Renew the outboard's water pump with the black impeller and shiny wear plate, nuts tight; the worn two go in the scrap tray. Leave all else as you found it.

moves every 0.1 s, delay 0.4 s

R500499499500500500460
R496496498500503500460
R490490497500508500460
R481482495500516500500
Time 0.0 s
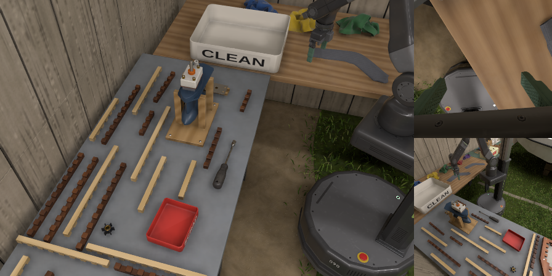C548 R620746594500600500563500578110e642614542

R471473493500524500460
R464467491500529500460
R460464491500532500460
R458462491500534500473
R458462491500534501500
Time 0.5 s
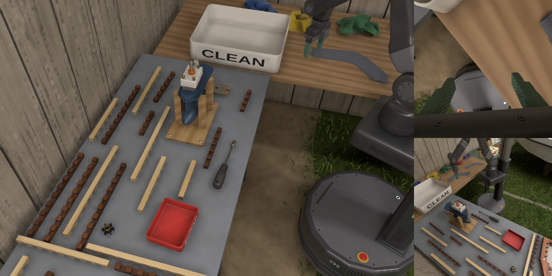C548 R614740593500600500576500565072e642612539

R458462490500534501500
R458462490500535500500
R457462491500535500500
R458462491500534501500
R461464491500533501500
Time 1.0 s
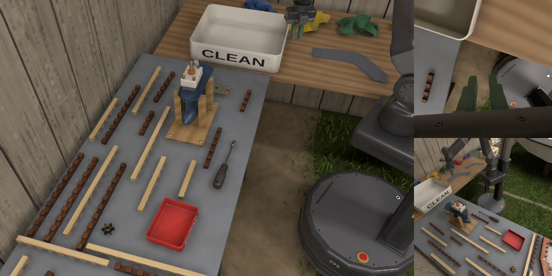C548 R588718587500600500600500501016e639609528

R464467492500530500500
R471474494500524500500
R481482495500516501500
R491490497500509501500
hold
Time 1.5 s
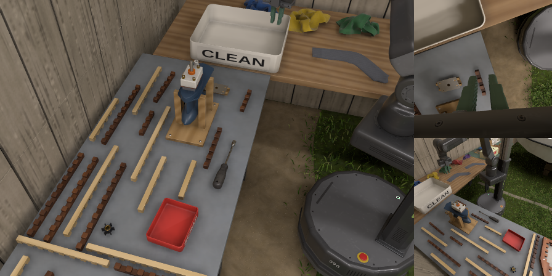C548 R568699583500600500584500446016e634610525

hold
hold
hold
hold
hold
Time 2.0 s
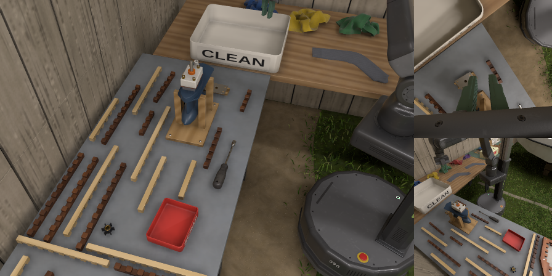C548 R560693581500600500571500429016e630612524

R502498499
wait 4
B501506500
B503516500
B505527500
B507536500
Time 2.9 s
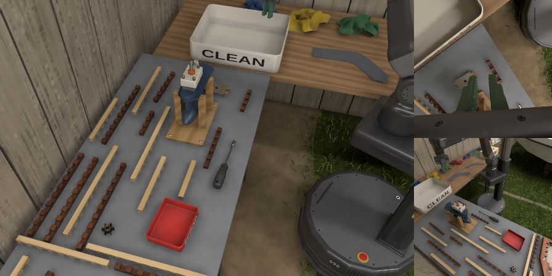C548 R560692581500600500571500429016e630612524

B509545499
B511552499
B512557500
B512561500
B512563500
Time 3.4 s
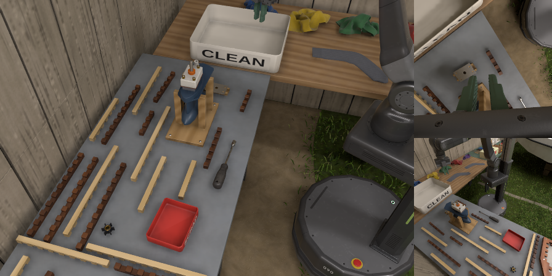C548 R548692571500600500571500429016e618612514

B513564499
B513563499
B512560500
B511555500
B510549500
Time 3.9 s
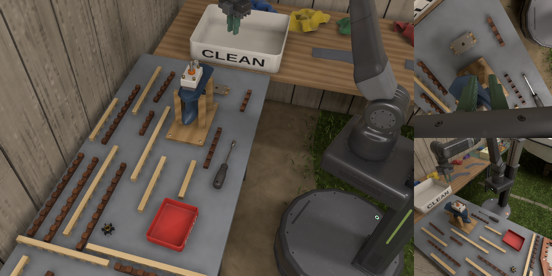C548 R521692549500600500571500429016e591612492

B508542500
B506534500
R502499501 B505524499
B503513499
hold
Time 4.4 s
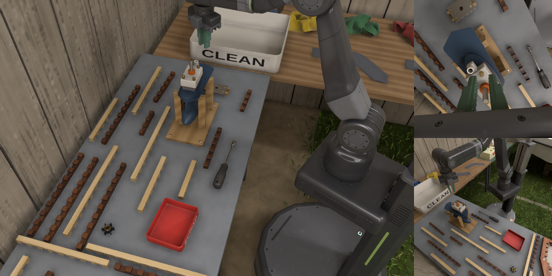C548 R499692531500600500571500429016e571612476

hold
hold
hold
R496501494
R491503488
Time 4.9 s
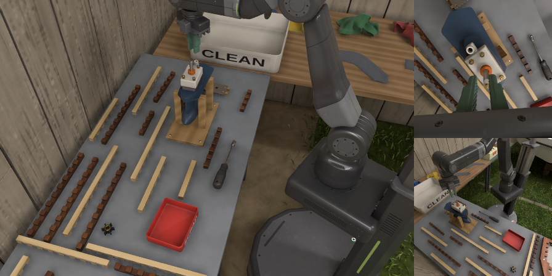C548 R493692526500600500570500429016e562612468

R485505482
R482508479
R484511480
R489514486
R495519492
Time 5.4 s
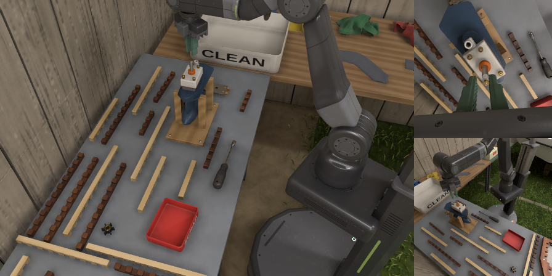C548 R489694521500600500570500429016e561613467

R499524496
R500523499
R501520500
R501516500
R501511500
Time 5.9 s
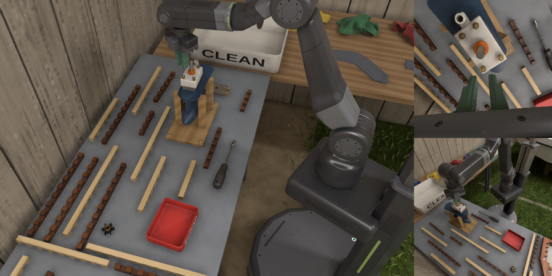C548 R483704514500600500570500429016e556615465

R502508499
R502505499
R501502500
hold
hold
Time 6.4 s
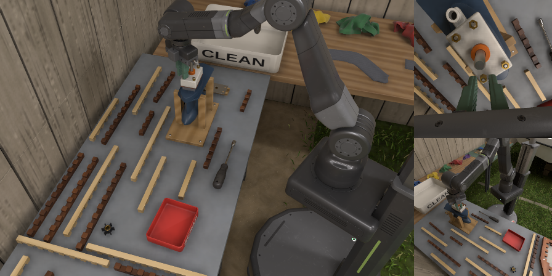C548 R483712514500600500570500429016e554617466

R501499500500500500484
hold
hold
hold
hold
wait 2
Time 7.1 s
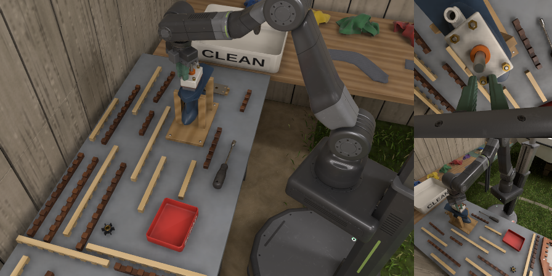C548 R483713515500600500570500429015e553617467

hold
R501499500500478500500
R501499500500455500500
R501499500500447500500
R500499500500446500500
R500499500500446500500
R500499500500446500500
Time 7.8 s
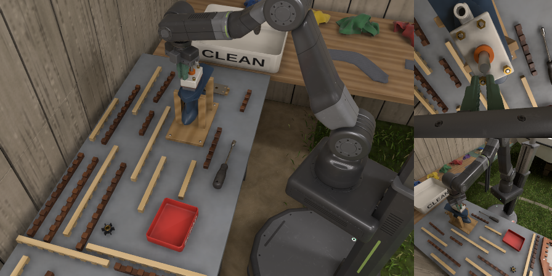C548 R483713514500600500590500456009e553617467

R499499500500446501500
R499499500500446501500
R499499500500446500500
R499499500500446500500
R499499500500446501500
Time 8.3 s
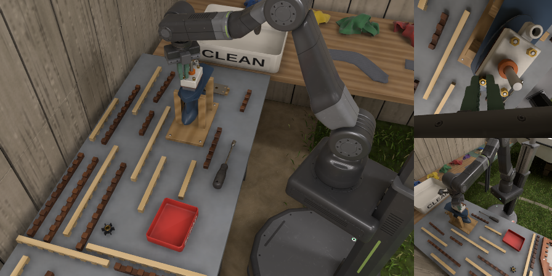C548 R483713514500600500584500554009e553617467

R498499499500446501500
R498499499500446501500
R498499499500446501500
R498499499500446501500
R498499498499446501500
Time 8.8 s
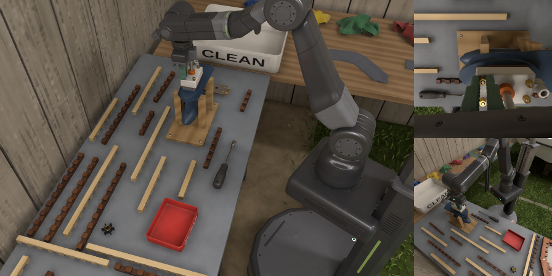C548 R484713515501600500498500600009e553617467

R499499498499446501500
R499499498500446501500
R499499498500446501500
R499499497499446501500
R499499497499446500500
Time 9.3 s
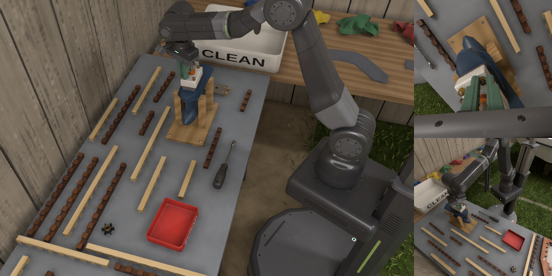C548 R483713515501600500413500550009e553617467

R500499497500446500500
R500499497499446501500
R500499498499450500510
R500499498499469500507
hold
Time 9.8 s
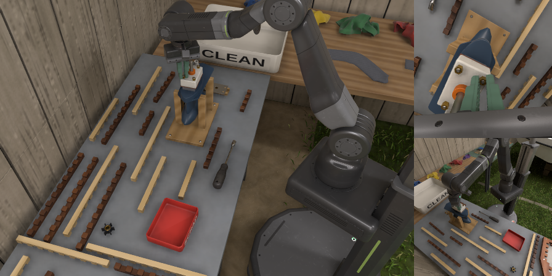C548 R483713515500600501413501451009e553617467

R501499498500498500500
R501499499500503500500
R501499499500524501500
R501499500500546501500
R501499500500555500500
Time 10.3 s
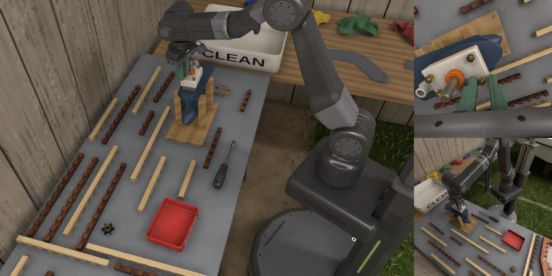C548 R483713514501600500445500416016e553617467

R501500500500557500500
R501500500500557500500
R502499500500557500500
R501499499500557500500
R501499499500557500500
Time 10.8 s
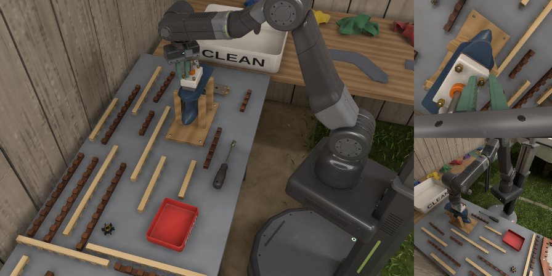C548 R483713514500600500402500481016e553617467

R501499500500557500500
R501499500500557500500
R501499500500556500500
R501499500500556500500
R501499500500557500500
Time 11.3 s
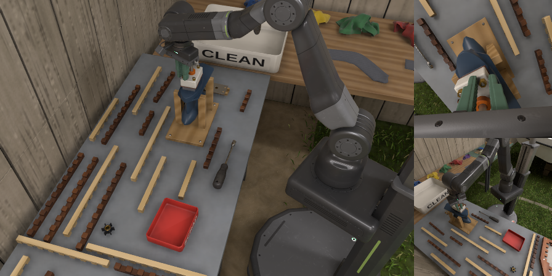C548 R483713514500600500430500571016e553617467

R501500499500557500500
R501500499500557500500
R501499500500557500500
R501499500500557500500
R501499500500557500500
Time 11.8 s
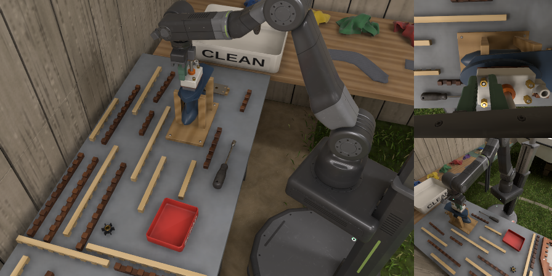C548 R483713514500600500541500591016e553617467

R501499500500557501500
R501499500500557501500
R502499499500556500500
R501499499500556500500
R501499500500557500500
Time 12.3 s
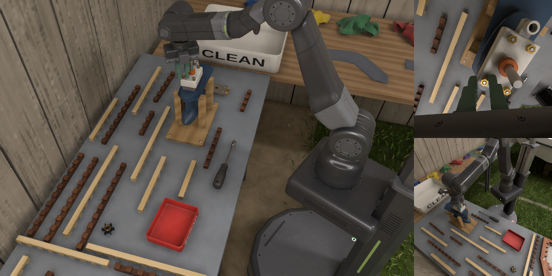C548 R483713514500600500599500517016e553617467

R501499500500553500484
R501500500500533500500
hold
hold
R501499500500500500500
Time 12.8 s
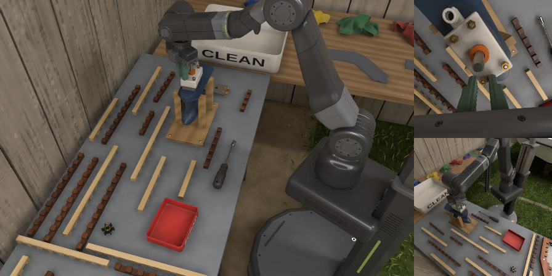C548 R483713514500600500554500416016e553617467

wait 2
R501499499500476500500
R501499499500451500500
R501499500500444500500
R501499500500444500500
R501499500500443500500
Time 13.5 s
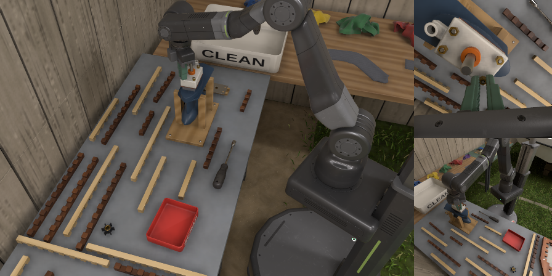C548 R483713514500600500549500413009e553617467

R500499500500443500500
R500499501500443500500
R499499501500443501500
R499499501500443501500
R499499500500443501500
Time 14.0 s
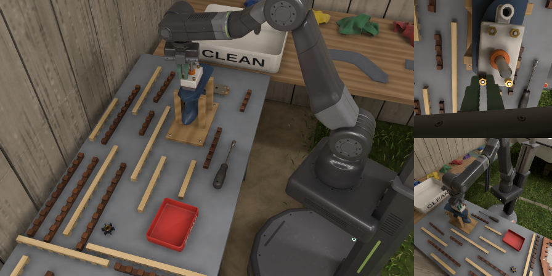C548 R483713514501600500600499502009e553617466

R498499500500443501500
R498499500500443501500
R498499500500443501500
R498499499500443501500
R498499499500443501500
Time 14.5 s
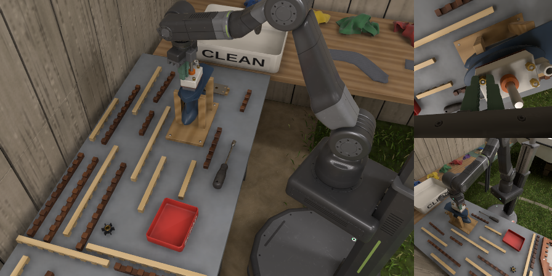C548 R484713515500600500544500590009e553617467

R498499498500443501500
R498499498500443501500
R498499498499443501500
R499499497499444500500
R499499497500444501500
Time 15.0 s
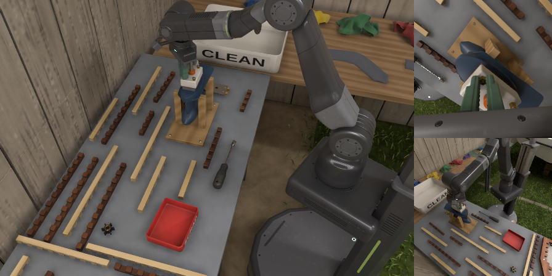C548 R484713515500600500432500574009e553617467

R499499497500443501500
R500499497499443500500
R500499497499443500500
R500499497499447500510
R501499497499467500507
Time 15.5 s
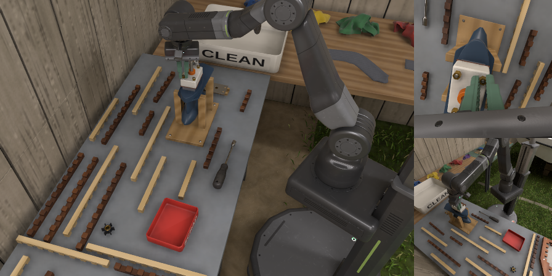C548 R483713515500600501403500474009e553617467

hold
hold
R501499500500504500500
R501500500500524500500
R501500500500546500500
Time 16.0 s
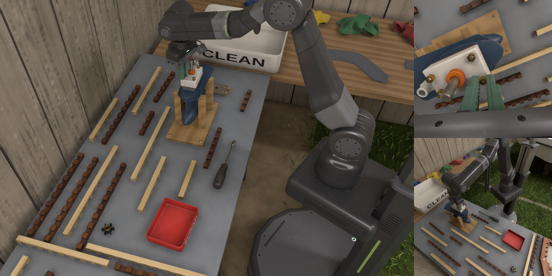C548 R483713514500600500445500416019e553617467

R501499500500555500500
R501499500500556500500
R501499500500557500500
R501499500500557500500
R501499499500557500500
